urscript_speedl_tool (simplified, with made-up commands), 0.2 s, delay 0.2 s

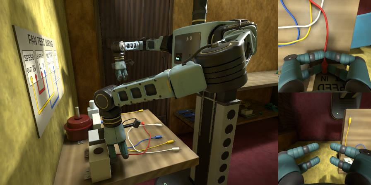R -117 201 990, 6 100 2, 33 0 -95, 22, tips 19 -19 109, 19 19 109, -19 19 109, -19 -19 109. L -81 358 442, 6 100 2, 33 -1 -95, 0, tips 19 8 107, 19 -7 107, -19 -12 107, -19 12 107. Base. Camera 376, -1 27 96, 100 2 0

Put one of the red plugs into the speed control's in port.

right: speedl(in_tool([0.000, 0.000, 0.000, 0.00, 0.00, 0.00]), a=5)
right: rq_move(203)
right: set_thumb([0.000, 0.000, 0.000])
right: set_index([0.000, 0.000, 0.000])
right: set_middle([0.000, 0.000, 0.000])
right: set_ring([0.000, 0.000, 0.000])
left: speedl(in_tool([0.000, 0.002, -0.002, 0.00, 0.00, 0.00]), a=5)
left: rq_move(204)
left: set_thumb([0.000, 0.000, 0.000])
left: set_index([0.000, 0.005, 0.002])
left: set_middle([0.000, 0.006, -0.002])
left: set_ring([0.000, -0.006, -0.002])
set_base([0.000, 0.000, 0.00])
